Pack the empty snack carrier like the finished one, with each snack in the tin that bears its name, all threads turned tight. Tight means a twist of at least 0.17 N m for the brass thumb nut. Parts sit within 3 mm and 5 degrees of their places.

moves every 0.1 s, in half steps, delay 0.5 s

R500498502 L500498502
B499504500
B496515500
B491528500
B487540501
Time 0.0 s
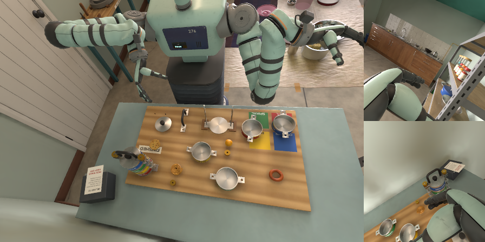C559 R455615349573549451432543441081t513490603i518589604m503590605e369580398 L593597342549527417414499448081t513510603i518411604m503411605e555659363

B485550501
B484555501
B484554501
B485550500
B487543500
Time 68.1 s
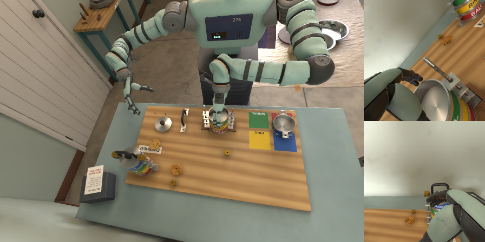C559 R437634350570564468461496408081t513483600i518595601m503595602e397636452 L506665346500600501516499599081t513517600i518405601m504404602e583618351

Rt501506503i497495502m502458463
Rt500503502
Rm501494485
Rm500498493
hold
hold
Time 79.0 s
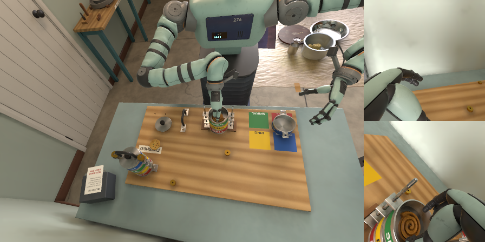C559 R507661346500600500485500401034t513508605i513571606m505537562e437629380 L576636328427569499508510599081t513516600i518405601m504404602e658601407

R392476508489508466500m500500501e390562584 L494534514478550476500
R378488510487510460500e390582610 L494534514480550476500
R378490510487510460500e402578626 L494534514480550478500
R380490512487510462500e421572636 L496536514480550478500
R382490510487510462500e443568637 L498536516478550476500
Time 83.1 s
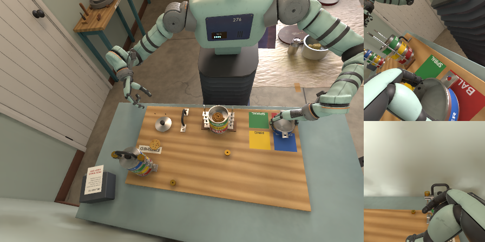C559 R437633351569564468461496408031t513509605i513569606m505537562e405654443 L576684339500600501599500484081t513508604i518413605m503414605e643646389

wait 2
L502488502
L500470502500498498500
L488454502500492498500
L476442504500484500500
L458430507498472500500e500478486
L444420507500462500500
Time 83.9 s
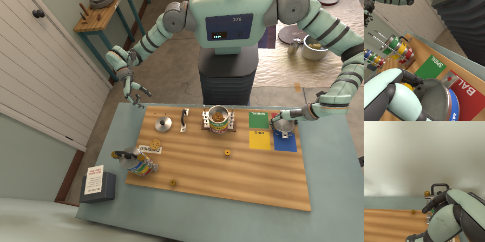C559 R437633351570564468461496408031t513509605i513569606m505537562e405654443 L576685339499600501599501484081t513509604i518414605m503416605e643646389

L438416507500458502500
L436416507500456502500
L436416507500456500500
L436418507500456502500
L434426507500454502500e457456445
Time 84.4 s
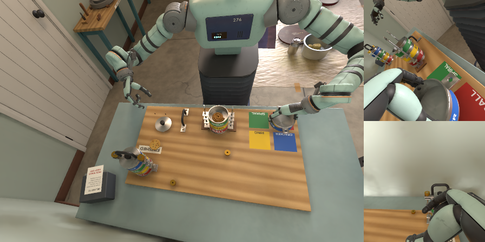C559 R437633351569564468461496408031t513509605i513569606m505537562e405654443 L571672339501600500600499496081t513509604i518414605m503416605e644640386

L432434509500454502500i498513502m501510500e445456441
L430444509500452502500e437452441
L428454509500450502500
L424466509500450502500
L422476510500450502500
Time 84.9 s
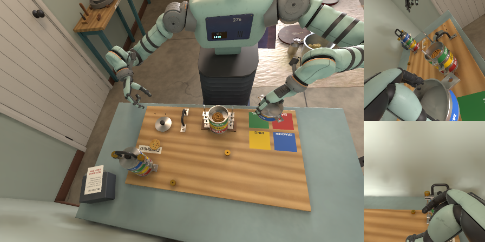C559 R437633351569564468461496408031t513509605i513569606m505537562e405654443 L553649341501600500593499537081t513509604i518414605m503416605e639626375

L420484510500448502500
L418492510500448500500
L420496510500448500500
L426502509500452502500e388454492
L450526507500466502500e422490496
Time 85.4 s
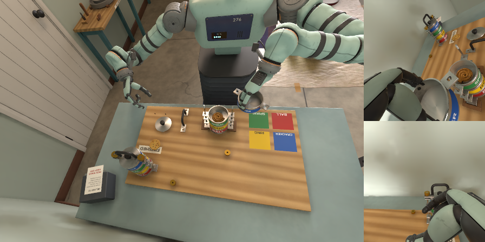C559 R437633351569564468461496408031t513509605i513569606m505537562e405654443 L533636343501600500566499575081t513509604i517415605m503415605e620611359

L478546504498484502500e462522495
L496546502498494502500
L504538502500498502500
L502520504
Lt499477503i499511502
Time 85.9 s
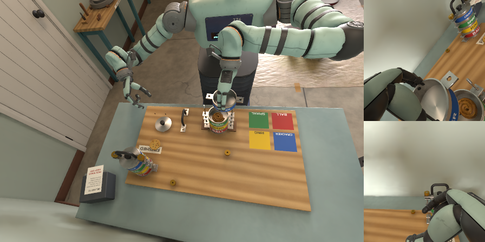C559 R436633351570564468461496408031t513509605i513569606m505537562e405654443 L510635345501600501523499597081t513509604i517415605m503415605e589594352

hold
hold
hold
hold
L506496500
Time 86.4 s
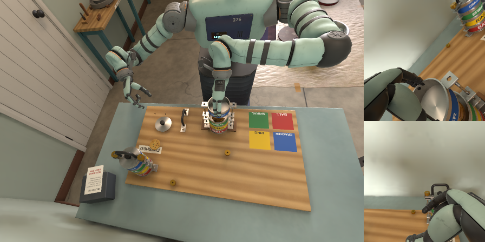C559 R437633351569564468461496408031t513509605i513569606m505537562e405654443 L507646346500600500515500599081t513509604i517415605m503415605e583599351

hold
hold
hold
L500502504
L498508506
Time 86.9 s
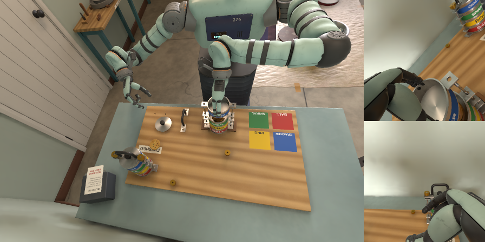C559 R437633351570564468461496408031t513509605i513569606m505537562e405654443 L507646346500600500515500599080t512508604i517415605m503415605e583599351

L500510504
L502510502
L502510502
L502508502
L502504502
hold
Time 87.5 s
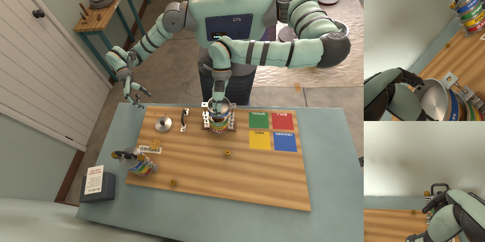C559 R437633351570564468461496408031t513509605i513569606m505537562e405654443 L507647346500600500515500599081t512508604i517415605m503415605e583600351

hold
hold
L502508502t501477503i499510502m501511500
L502520502
L502522502
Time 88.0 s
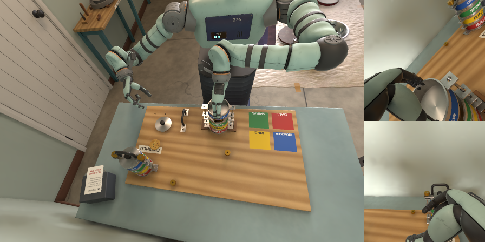C559 R437633351570564468461496408031t513509605i513569606m505537562e405654443 L507651346500600500515500599081t512508604i517415605m503415605e583602351

L502518502t500482503i499508502m501508500
L502508502t500494502i500503501m500503501
Lt500501500i500500501m500499500
Lt500501500i500499500m500499500
Lt500501500m500498500
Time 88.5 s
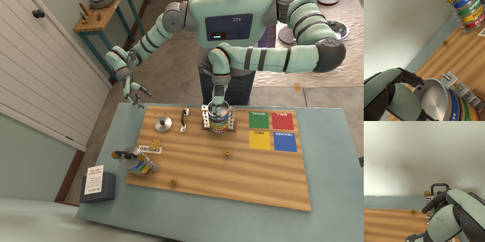C559 R437633351570564468461496408031t513509605i513569606m505537562e405654443 L506654346500600500515500599081t512508604i517415605m503415605e583604351

Lt500501500i500499500m500498500
Lt500503499i500496498m500495499
Lt500508496i500491495m500492497
Li500490494
Lt500504498i500492495
Lt501500500i500497498
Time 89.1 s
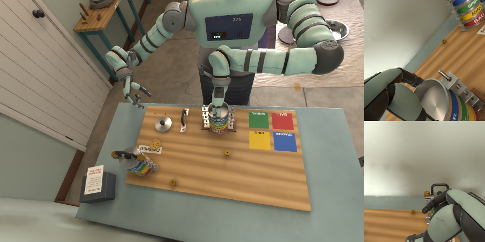C559 R437633351570564468461496408031t513509605i513569606m505537562e405654443 L506656346500600500515500599081t512512603i517412605m503413605e583606351

hold
Lt500499500
Lt500498500i501498498
hold
R502498502t500498500i500503500 L504496502
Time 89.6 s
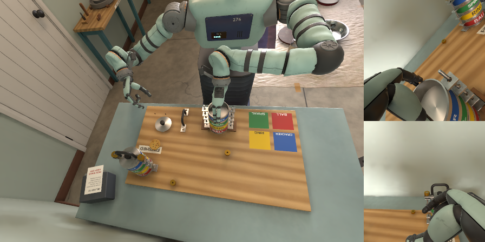C559 R437633351570564468461496408031t513509605i513569606m505537562e405654443 L506656346500600500515500599081t512519599i517405602m503405602e583606351

R502508494504502508500t500492500i500508500 L504480502i500497498
R500522486508502516500t500490500i500510500 L502462502i500497498
R495542474513502526500i500508500 L502440502i500497498e502470502
R493558462517502534500 L508424502498500502500i500497498
R493570456519502542500e503490452 L538436493498498512500i500497498
R493578452521504548500e511494442 L572458485500494524500i500497498
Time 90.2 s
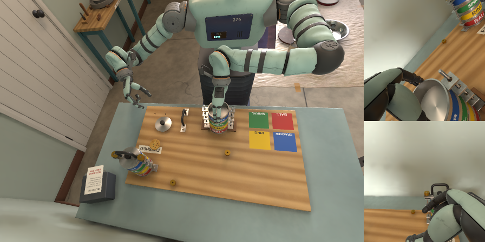C559 R437633351570564468461496408031t513509605i513569606m505537562e405654443 L507656346500600500515500599081t513516600i518408603m503405602e583606351

R495580448523504550500e517496436 L598476478501492532500i500497498
R495580448523504550500e523500434 L610484476499492536500i500497498
R493574454519504546500e529506437 L612488476499492538500i500497498
R493566462517502538500e531510445 L610490476501492538500i500497498
R495550472513502528500 L610490476501492538500i500496498
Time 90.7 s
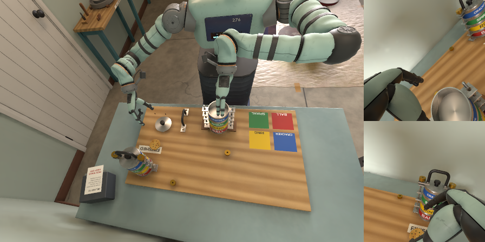C559 R433651341545587479461498408047t513499605i513580606m505537562e404650436 L511640345493600499514501599081t513516600i518408603m503405602e588597352

R498532482508502520500 L610490476499492538500
R498514492504500512500 L610492476499492538500
L608492476501492538500
R500498502 L600492478501492534500
L586492480499494530500
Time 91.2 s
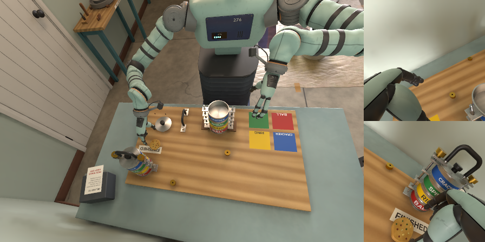C559 R430672329507600497458500409047t513499605i513580606m505537562e409650419 L540636337459591498505504600081t513516600i517409603m503405602e629608365

L564492485498496524500
L542494489500496518500
L522496496
hold
R500496502
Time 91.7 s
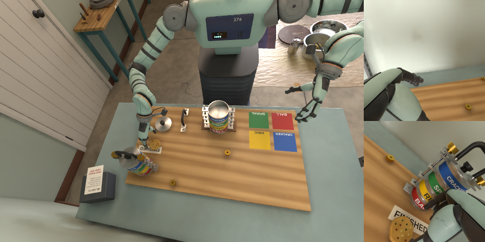C559 R429675327500600500458500409047t513499605i513580606m505537562e412651415 L568634329431572494497505600081t513516600i517408603m503405602e655599399

hold
hold
L500496502
R500506502
R498524502
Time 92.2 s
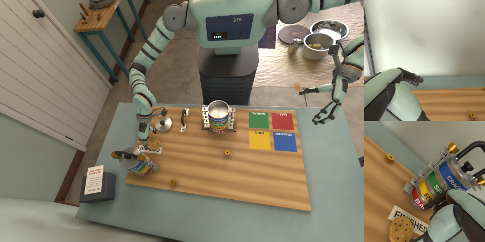C559 R429675327500600500458500409047t513499605i513580606m505537562e412651415 L576633327424564493494504600081t513516600i517408603m503405602e655589408

R498538502
R498542502
R498540502
R500536502
R500524502t500503500i500496500
R500510502498502500500t500509500i500491500
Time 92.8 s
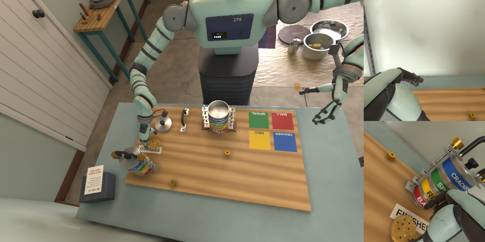C559 R429679327500600500458500409047t513499605i513580606m505537562e412652416 L576633327424564493494504600081t513516600i517407603m503405602e655589408

R500500502t500510500i500490500
R500496502500500500500t500510500i500490500
Rt500509500i500495500
Rt500499500i500499500
Rt501500500i501497500m500500498
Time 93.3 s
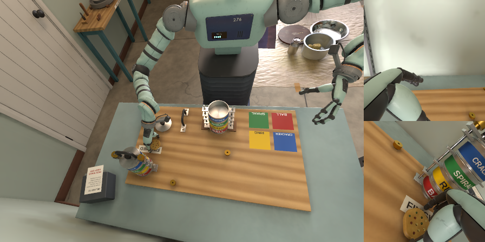C559 R429689327500600500458500409044t513501605i513577606m505537562e414656418 L576633327424564493494504600081t513516600i517407603m503405602e655589408

Ri501496500m500500497
Rt500502500
Rt500504500m500500497
hold
hold
Rm500500499
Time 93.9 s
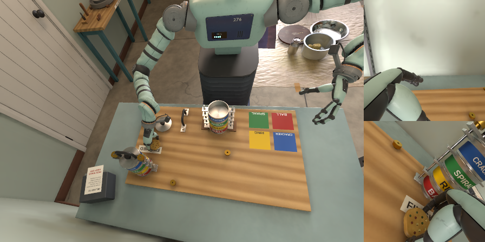C559 R429689327500600500458500409035t513506605i513571606m505537562e414657418 L576633327424564493494504600081t513516600i517407603m503405602e655589408

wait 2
R502480502
R506460504
R520446508500498500500
R538436511500496500500
R556426517500494500500 Li500499499
R568418519500492500500 Li500499499
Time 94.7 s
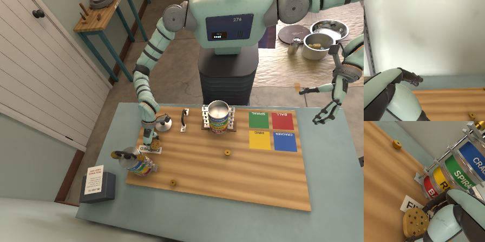C559 R429689327500600500458500409035t513506605i513570606m505537557e414657418 L576633327424564493494504600081t513516600i517406602m503405602e655589408

R572416521502492500500
R572416521502492500500
R572418521500492498500
R574420521500492498500
R578428522502492500500
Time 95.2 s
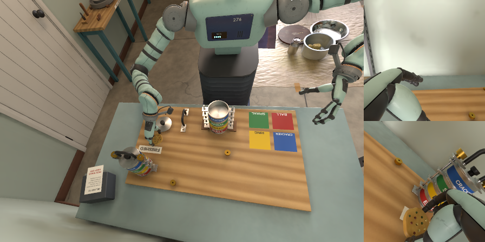C559 R437674329500600499460499408035t513506605i513570606m505537557e414653414 L576633327424564493494504600081t513516600i517406602m503405602e655589408

R582436522502492500500
R588448524500490498500
R593460526500490498500
R597472528502490498500e535434451
R601482530502490498500e545440453
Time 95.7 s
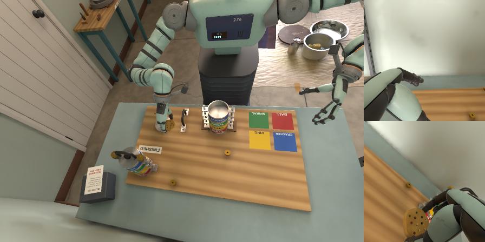C559 R458652334500600499467499406035t513506605i513570606m505537557e417643401 L576633327424564493494504600081t513516600i517408603m503405602e655589408

R605490530500490498500e561458453
R603496528500490498500e565462457
R582514524502492498500e553476469
R556530519502494498500 Li501497498
R526538509500496498500 Li501497498
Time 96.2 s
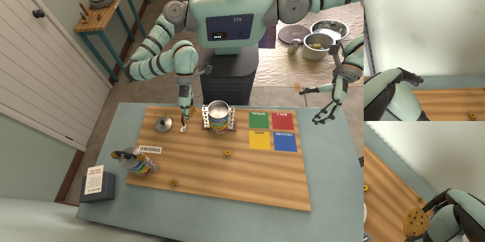C559 R483640340499600499476499403035t513506605i513570606m505537557e424625387 L576633327424564493494504600081t513516600i517408603m503405602e655589408

R506538504 Li500497498
R498520504 Li500497498
R498504504 Li500497498
Li500496498
hold
